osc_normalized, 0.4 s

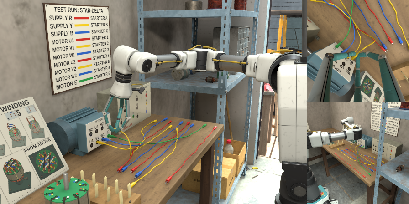R 659 -35 119, 21 -1 -98, -29 96 -7, 5, tips 0 -15 199, 4 3 197, -6 3 198. Base. Camera 74 900 533, 40 -88 -27, -91 -41 -1

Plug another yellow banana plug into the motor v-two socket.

[0.179, -0.121, -0.091, 0.037, -0.021, -0.187, 0.90, 0.000, 0.000, 0.000, 0.000, 0.000, 0.000, -0.007, -0.001, 0.005, 0.000, 0.000, 0.000]
